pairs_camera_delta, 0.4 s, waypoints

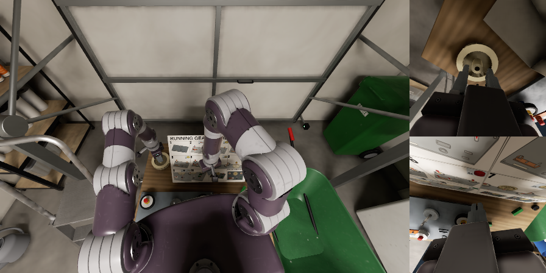R 25 182 803, 0 58 82, 93 -30 22, 2. L -275 123 931, 0 58 82, 49 71 -50, 41. Base. Camera 896, 0 -58 -82

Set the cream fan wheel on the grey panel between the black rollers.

R: position x=+0 y=+0 z=+0 rotation rx=-0.5 ry=-0.1 rz=+0.1 grip=+4 | L: position x=-2 y=+15 z=+21 rotation rx=-0.1 ry=-0.1 rz=-0.3 | base forward=+0 left=+0 turn_left=+0.1
